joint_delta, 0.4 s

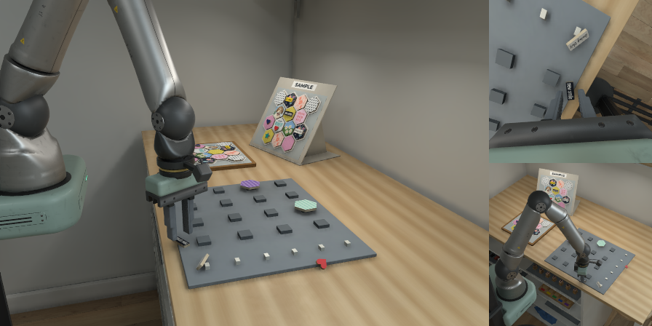R joints 22 27 -19 129 19 26 5, 340 -240 857, 0 0 -100, -87 -49 0, 27. Torso joints 513. Camera 264 -940 1230, 27 91 -32, 96 -29 0

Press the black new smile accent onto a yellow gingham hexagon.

R513520515501513479488500
